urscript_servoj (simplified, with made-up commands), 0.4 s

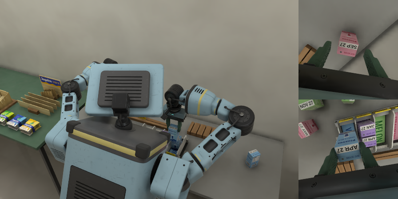R joints 144 35 -92 120 -66 90 -95, 388 -113 203, 0 0 -100, -1 100 0, 46. L joints 126 44 -93 61 93 -93 -44, 632 402 116, 0 0 -100, 87 49 0, 72. Torso joints 369. Base. Camera -495 -457 1104, 70 38 -61, 44 -90 -5
right: servoj([2.5197, 0.6030, -1.6124, 2.0985, -1.1605, 1.5722, -1.6623])
right: rq_move(148)
left: servoj([2.1985, 0.7690, -1.6297, 1.0618, 1.6309, -1.6228, -0.7620])
left: rq_move(88)
set_torso([0.369])
set_base([0.000, 0.000, 0.0000])

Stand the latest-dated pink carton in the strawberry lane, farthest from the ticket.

right: servoj([2.4640, 0.6057, -1.6432, 2.1355, -1.2327, 1.5314, -1.6386])
right: rq_move(154)
left: servoj([2.1662, 0.7504, -1.6270, 1.0489, 1.6214, -1.5937, -0.7563])
left: rq_move(102)
